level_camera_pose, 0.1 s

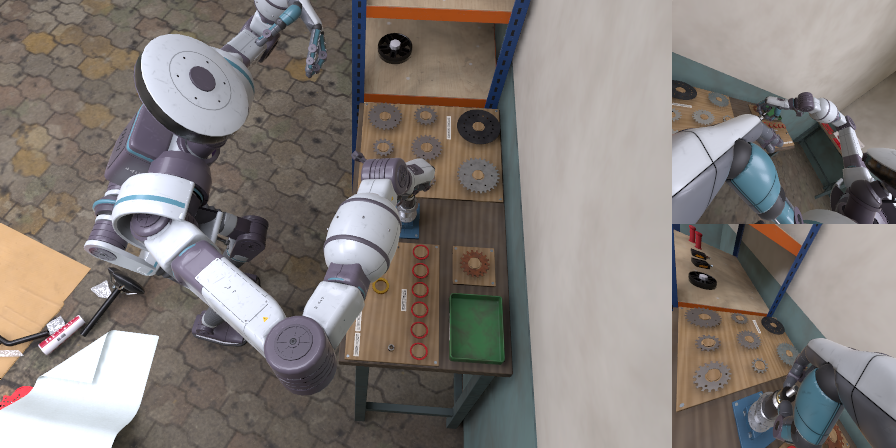R 159 1397 843, -1 100 1, 80 0 60, 7, tips 23 37 133, 27 75 135, 9 55 80. L -150 1190 1128, -52 32 -80, -86 -20 48, 119, tips 21 14 152, 30 -130 154, 6 -130 154. Base. Camera 2341, -2 88 48, 100 2 0
R540849461499600501580500560007t500500500i500500500m500500500 L463798532448532420414480548119t500500500i500500500m500500500 B500500500

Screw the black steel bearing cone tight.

R539849461500600500596500528000t502508497i501492496
